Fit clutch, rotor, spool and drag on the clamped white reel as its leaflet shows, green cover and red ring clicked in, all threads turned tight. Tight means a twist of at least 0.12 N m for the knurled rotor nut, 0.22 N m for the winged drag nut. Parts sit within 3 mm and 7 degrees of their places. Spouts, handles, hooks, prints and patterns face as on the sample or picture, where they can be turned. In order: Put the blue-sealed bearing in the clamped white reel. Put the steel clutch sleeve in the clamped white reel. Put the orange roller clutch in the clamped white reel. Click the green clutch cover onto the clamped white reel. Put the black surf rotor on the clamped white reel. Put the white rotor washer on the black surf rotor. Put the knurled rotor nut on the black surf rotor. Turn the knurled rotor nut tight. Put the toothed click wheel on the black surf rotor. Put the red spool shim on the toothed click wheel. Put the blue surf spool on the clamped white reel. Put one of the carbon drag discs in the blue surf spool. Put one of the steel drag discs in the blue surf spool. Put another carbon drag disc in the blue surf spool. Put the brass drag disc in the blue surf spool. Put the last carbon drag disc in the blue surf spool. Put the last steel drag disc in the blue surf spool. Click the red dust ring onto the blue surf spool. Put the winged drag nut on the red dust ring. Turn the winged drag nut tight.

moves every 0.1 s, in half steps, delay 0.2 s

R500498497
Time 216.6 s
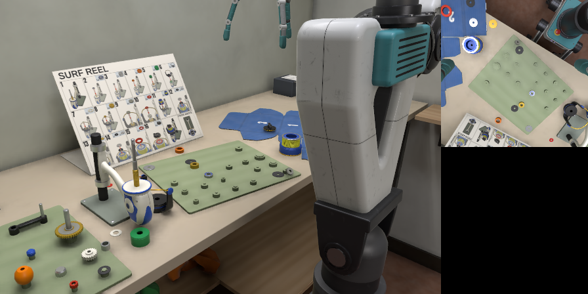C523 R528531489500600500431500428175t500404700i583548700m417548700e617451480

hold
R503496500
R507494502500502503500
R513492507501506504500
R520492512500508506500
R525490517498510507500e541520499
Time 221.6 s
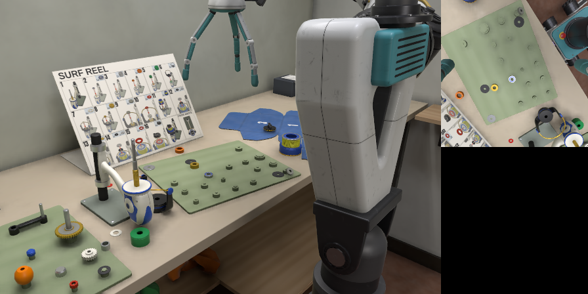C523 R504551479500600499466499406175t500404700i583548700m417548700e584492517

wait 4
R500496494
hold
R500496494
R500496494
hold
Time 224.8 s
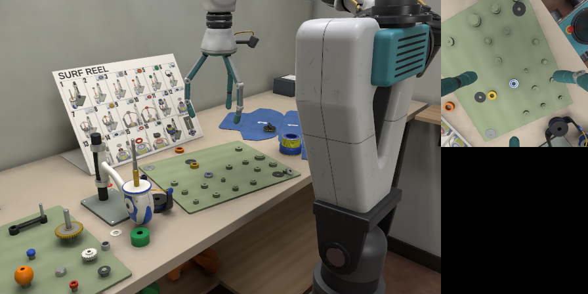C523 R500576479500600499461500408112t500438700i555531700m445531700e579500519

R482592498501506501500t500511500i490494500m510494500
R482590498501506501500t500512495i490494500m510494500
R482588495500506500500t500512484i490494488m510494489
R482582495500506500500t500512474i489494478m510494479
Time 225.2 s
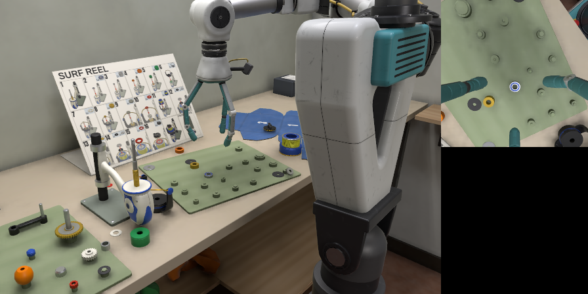C523 R497592479500600500458500409083t500453700i542524700m458524700e575506520

R485574493500508500500t500511475i490494471m510494471
R487566493501508501500t500511485i491495480m509495479e480528500
R493556493501508501500t500509495i492495491m509495490
R496544496501506501500t500503497i497498496m503498496
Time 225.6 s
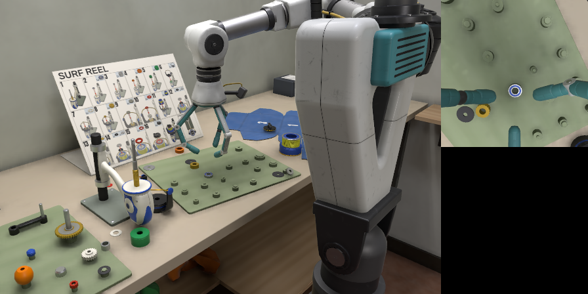C523 R494606478501600500455500411047t500471670i526515672m474515673e570513520

R499528496500504500500t500511494i487493493m513492493
Rt500503499i497499499m503498499
Rt500508498i491495497m509495497
Rt500495504i505503504m495503504
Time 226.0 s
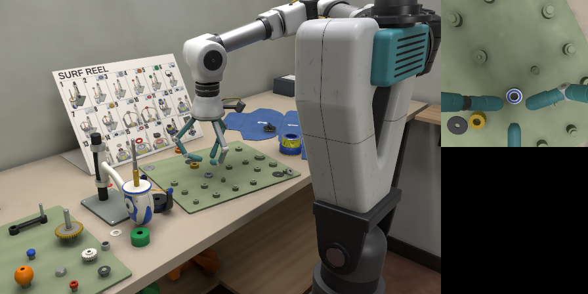C523 R493614478500600500452500412022t500482664i515509664m485508664e567517520

hold
hold
hold
hold
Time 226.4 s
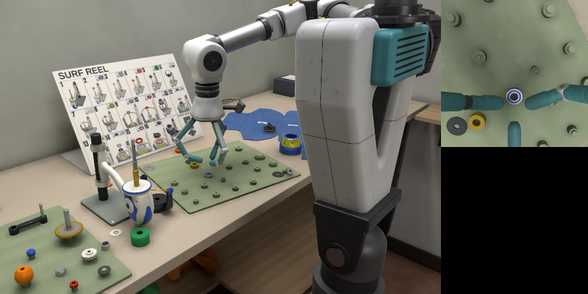C523 R493614478500600500451500413029t500479668i518511667m482510667e567517520

hold
R500518497
R500536497
R500548497
R499544499
R501534499
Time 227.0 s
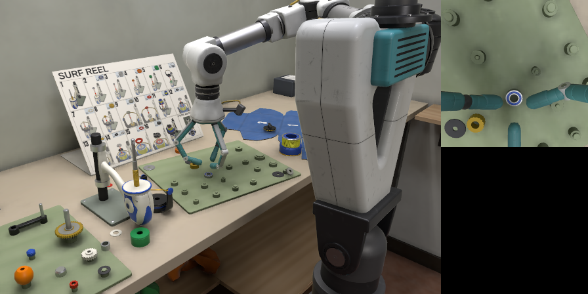C523 R493616478500600500451500413031t500478668i519511667m481511667e567518520

R500526497
R500518497
R500512497
hold
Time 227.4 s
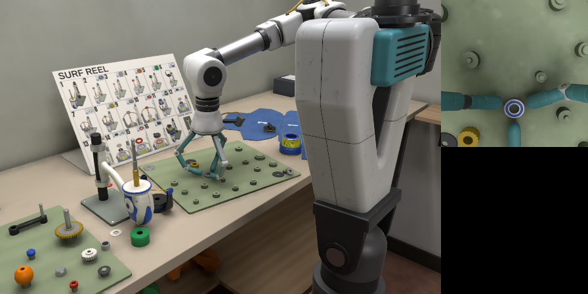C523 R493623478501600500451500413031t500478668i519511667m481511667e566522520

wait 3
R500502497
hold
Rt500499502
hold
Rt500498502
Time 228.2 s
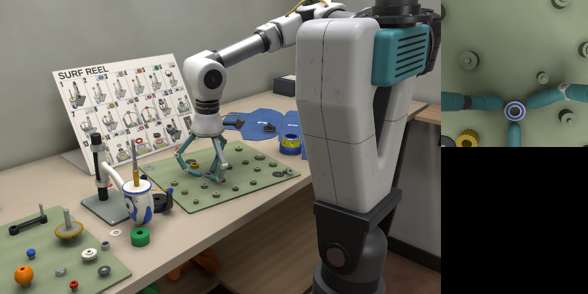C523 R493624478500600500451500413031t500479667i519511667m481511667e565522520

hold
Rt500498502
Rt500504501i496497500m504498500
hold
Rt500504500i496497500m504498500
R500502494t500505500i496498500m504498500
Ri495498500m504498500
Rt500501501i500501500m499500500
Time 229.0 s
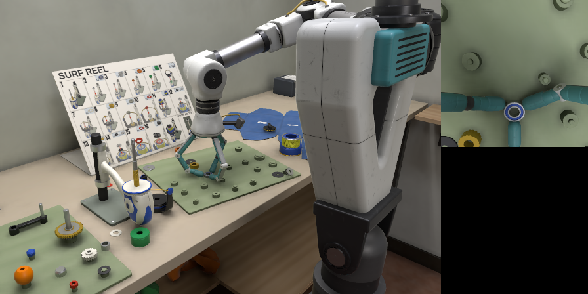C523 R493624479500600500451500413023t500481667i515508668m485509668e565522520

Rt500501499i497499498m503499498
hold
Rm504498498
Rm503498499
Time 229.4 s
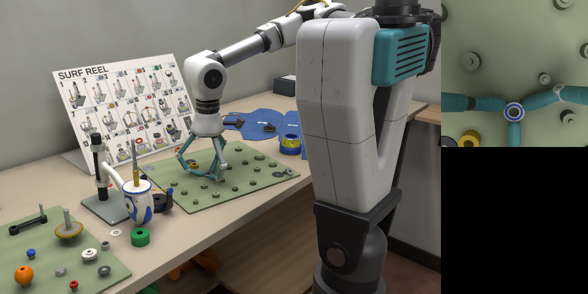C523 R493624479500600500451500413021t500483667i514508667m486508667e565522520

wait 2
R501488496
R501474496
R499454496i497498499m503499499
R496438490500498500500e504466499
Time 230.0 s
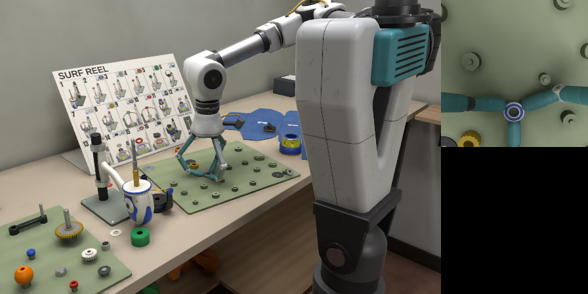C523 R493624478500600500451500413020t500483667i514508667m486508667e565522520

R482424470500494500500
R468414444500490500500
R455412421500490500500
R448412409501490499500
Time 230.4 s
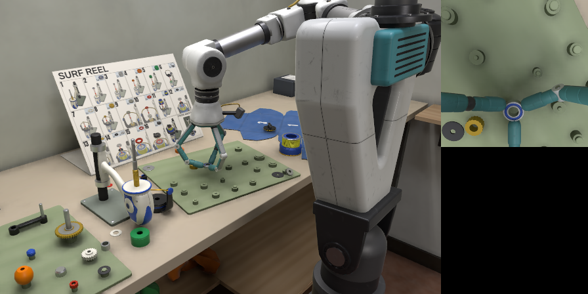C523 R492615477500600500452500412020t500482667i514507667m486508667e565518520

R444416401500490500500
R442418400500490500500
R442420400500490500500e412458455
R439422400500492500500e412456449
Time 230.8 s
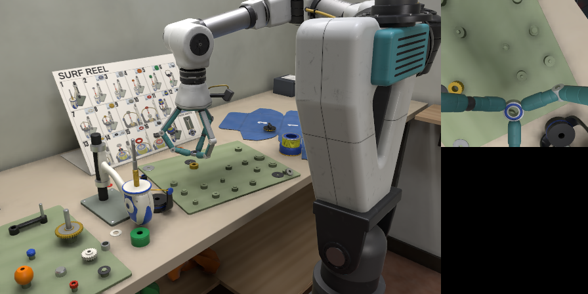C523 R484601463500600500458500409020t500482667i514507667m486508667e553510516

R439424400500492500500e416456445
R438424399500492500500
R438426399500492500500
R438428399500492500500
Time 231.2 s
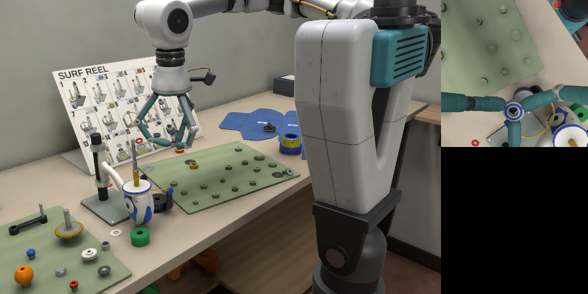C523 R474588447501600500463501407020t500482667i514507667m486508667e537503507

R441436407499490501500
R448448417499490501500
R464474440499486501500
R478498463500486500500
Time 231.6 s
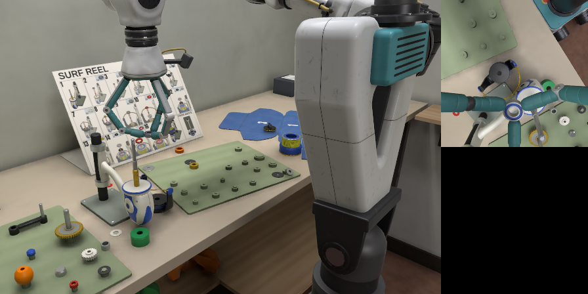C523 R463576431501600500467501406020t500482667i514507667m486508667e523497495

R490508484
R497506494500494500500
R500502497
hold
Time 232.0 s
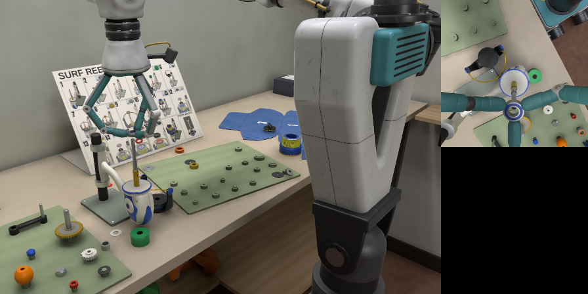C523 R458574423501600500474500403020t500482667i514507667m486508667e517496489

hold
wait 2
R500506497
R499516496501500501500
R499532496
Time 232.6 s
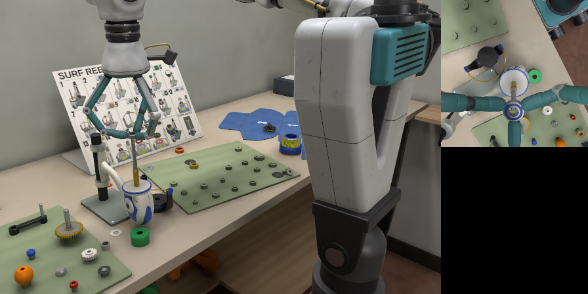C523 R458574423501600500475500403020t500482667i514507667m486508667e517496489

R499546496
R500562497
R500570497
R501566496
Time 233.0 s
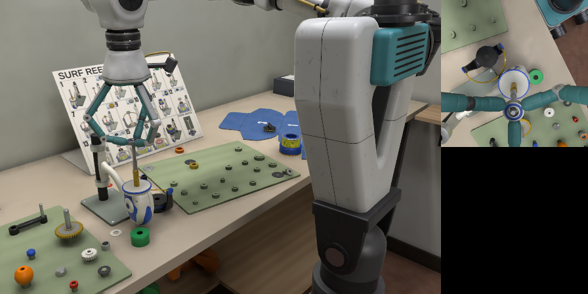C523 R458579423500600500475500403020t500482667i514507667m486508667e516498489

R500552497
R501536496
R500524497
R500514497
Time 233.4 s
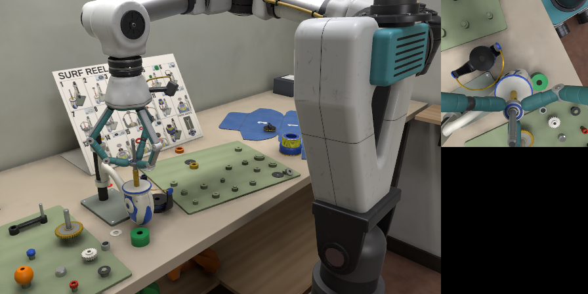C523 R458590423500600500475500403020t500482667i514507667m486508667e514504489

R500506497
hold
hold
hold
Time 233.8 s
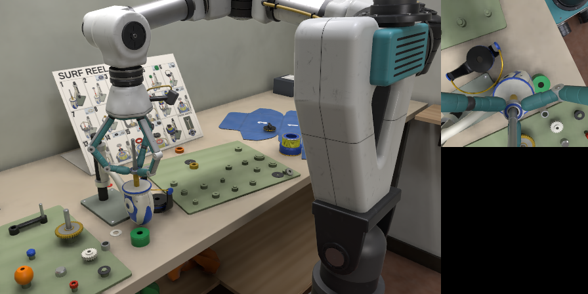C523 R458593423500600500475501403020t500482667i514507667m486508667e514506489

R500508497m502498499
R500518497
R500528497
R500532497
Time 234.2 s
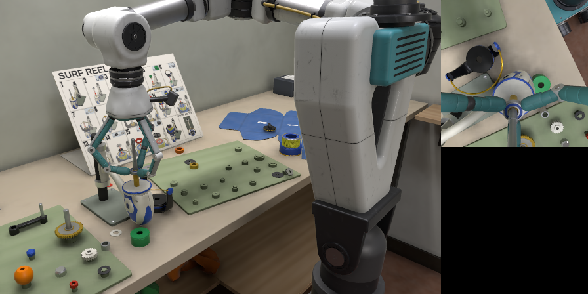C523 R458594423500600500475500403020t500482667i514507667m486508667e514506490

R500530497
R501524499
R500514497
hold
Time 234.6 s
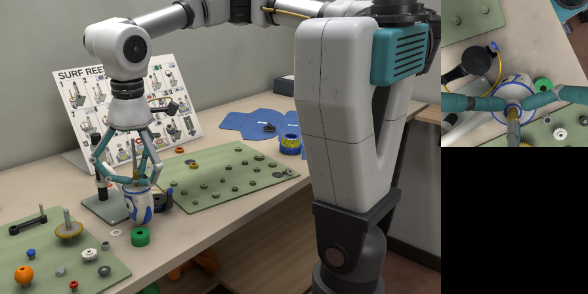C523 R458599423500600500475501403020t500482667i514507667m486507667e513509489

hold
hold
Ri498499499m502499499
Rt500501500i499500500m501500500
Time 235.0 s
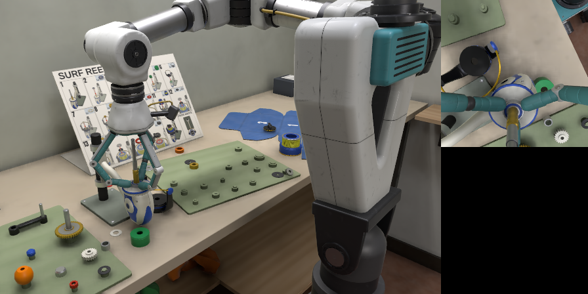C523 R458601423500600500475501403020t500482667i514507667m486507667e513510489

Rt500499500i501500500m499500500
Rt500498500i501501500m499501500
Rt500498500i502501500m498501500
Rt500498500i502501500m498501500
Rt500499500i503502500m498502500
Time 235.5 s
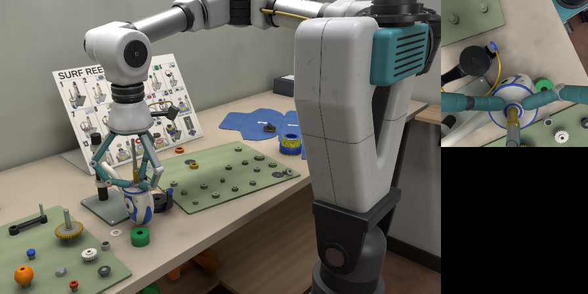C523 R458601423500600500475500403023t500481667i515508668m484508668e513510489

hold
hold
hold
R501476499
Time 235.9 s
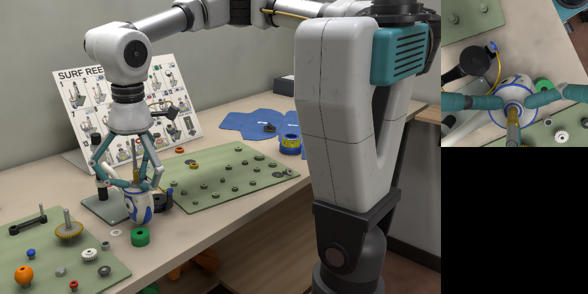C523 R458601423500600500475500403028t500479667i518510668m482510668e513510489

R501454499
R500436497
R501436496
R500454497
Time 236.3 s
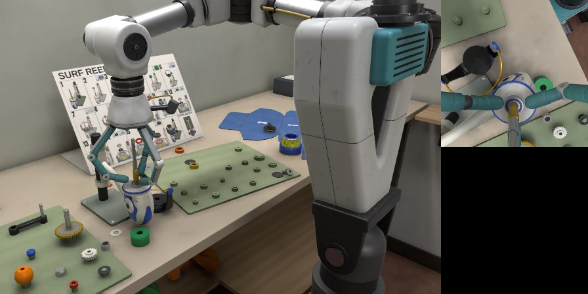C523 R458596423500600500475500403028t500479667i518510668m482510668e514508490

hold
hold
hold
hold
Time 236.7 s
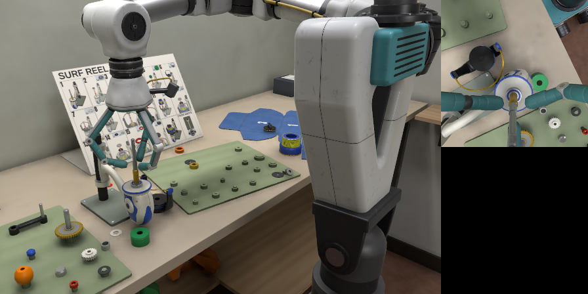C523 R458589423500600500475500403028t500479667i518510668m482510668e515504490

Rt500497504i502502503m497502503
Rt500480519i515510518m484509518
Rt500454530i539523530m461523530
Rt500439525i548528526m452528526
Rt500452511i540523512m461523512
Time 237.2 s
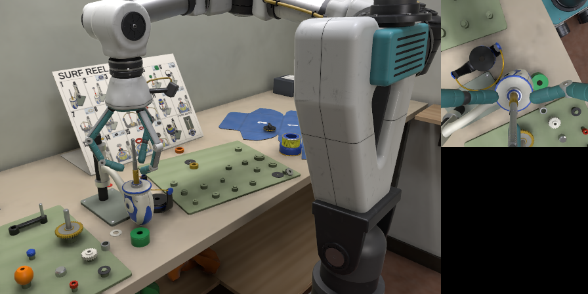C523 R458589423500600500475500403056t500464682i529517682m470517681e515504490

Ri526515501m474515501
Rt500491499
hold
hold
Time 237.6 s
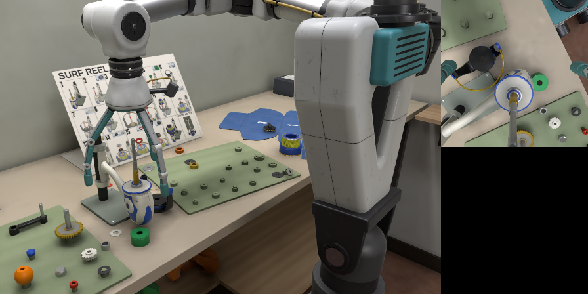C523 R458589423500600500475500403175t500406700i581547700m419547700e515504490

R500468497t500505500i495497500m506497500
R500434497t500511500i490494500m511494500
R500394497t500511500i490494500m510494500
R499374496t500511500i490494500m510494500
R486372497500502500500t500511500i490494500m510494500
